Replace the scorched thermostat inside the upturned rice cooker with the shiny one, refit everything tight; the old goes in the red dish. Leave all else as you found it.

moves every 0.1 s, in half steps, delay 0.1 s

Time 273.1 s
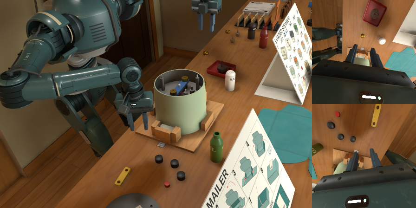C537 R471667428500600500400500508034e398602408 L543631546500600500586500449038e524584619

R442588426500536500500e444514504
R446590429500534500500
R458578444500528500500
R470562463500522500500
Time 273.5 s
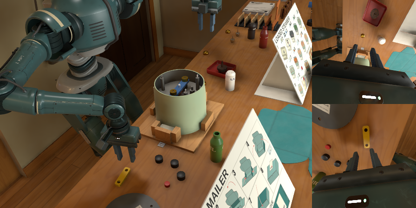C537 R460685413500600501405500531034e389605409 L543631546500600500586500449038e525583619

R484542478498514499500
R493528489498508499500
R497514497
R501504498500502500500
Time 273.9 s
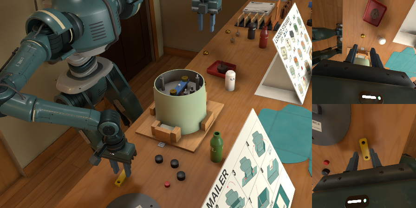C537 R457692410500600500408500538034e388607409 L543631546500600500586500449038e525583619

hold
hold
hold
R497512503500502500500
R496522505
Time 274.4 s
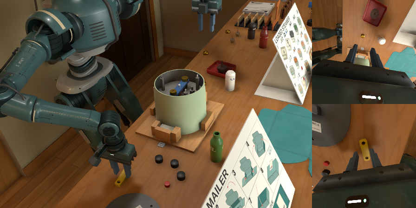C537 R457692410500600500408500539034e388607409 L543631546500600500586500449038e525583619

R497524503499502502500
R498516499
R500508500
hold
